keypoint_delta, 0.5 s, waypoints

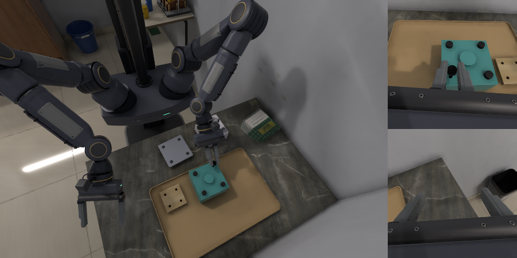R -243 649 54, 5 57 -82, -100 0 -6, 99. L 112 703 269, 26 57 -78, -95 -1 -32, 16. Base. Camera 818, 4 86 51, 100 -5 0

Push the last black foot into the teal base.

R500500500 L500508500516500506486500496 B500500500
